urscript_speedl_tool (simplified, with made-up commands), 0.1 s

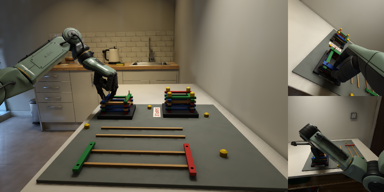R -161 196 736, 0 100 -1, 99 0 -12, 5, tips 19 39 148, 22 72 149, 8 54 76, -13 51 67. Base. Camera 284, 0 26 96, 100 2 0

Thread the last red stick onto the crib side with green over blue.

speedl(in_tool([0.000, 0.000, -0.005, 0.00, 0.00, 0.00]), a=5)
rq_move(238)
set_thumb([0.000, -0.014, 0.005])
set_index([-0.005, 0.014, 0.005])
set_middle([0.000, -0.005, 0.046])
set_ring([0.000, -0.015, 0.040])
set_base([0.000, 0.000, 0.00])
